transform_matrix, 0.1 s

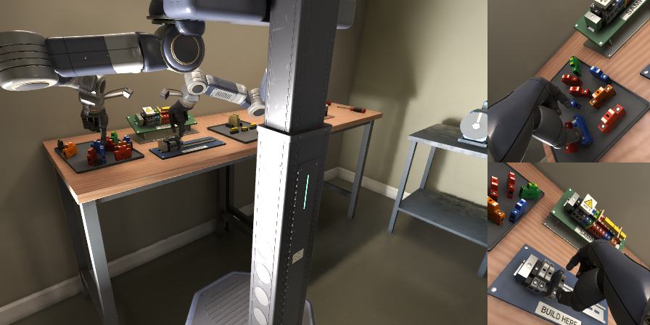R 417 49 896, 4 0 -100, 100 -1 4, 23, tips 15 21 124, 15 73 125, 6 43 74, -10 40 66, -22 39 60. L 468 306 903, 3 -1 -100, -98 21 -3, 23, tips 15 -20 125, 15 -73 126, 6 -44 74, -10 -40 66, -21 -39 59. Base. Camera -579 570 1235, 70 -60 -39, -65 -76 3
right matrix: 0.008 0.999 0.037 0.417 1.000 -0.008 -0.002 0.049 -0.002 0.037 -0.999 0.896; gripper: 0.023; thumb: 0.015 0.021 0.124; index: 0.015 0.073 0.125; middle: 0.006 0.043 0.074; ring: -0.010 0.040 0.066; little: -0.022 0.039 0.060
left matrix: -0.213 -0.977 0.032 0.468 -0.977 0.213 -0.010 0.306 0.003 -0.034 -0.999 0.903; gripper: 0.023; thumb: 0.015 -0.020 0.125; index: 0.015 -0.073 0.126; middle: 0.006 -0.044 0.074; ring: -0.010 -0.040 0.066; little: -0.021 -0.039 0.059
base: 0.000 0.000 0.000

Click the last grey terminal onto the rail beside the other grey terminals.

right matrix: 0.008 0.999 0.037 0.417 1.000 -0.008 -0.002 0.049 -0.001 0.037 -0.999 0.886; gripper: 0.016; thumb: 0.015 0.026 0.124; index: 0.015 0.070 0.125; middle: 0.006 0.044 0.074; ring: -0.010 0.041 0.066; little: -0.021 0.039 0.060
left matrix: -0.213 -0.977 0.033 0.468 -0.977 0.213 -0.010 0.305 0.002 -0.034 -0.999 0.903; gripper: 0.024; index: 0.015 -0.074 0.126; little: -0.021 -0.039 0.058
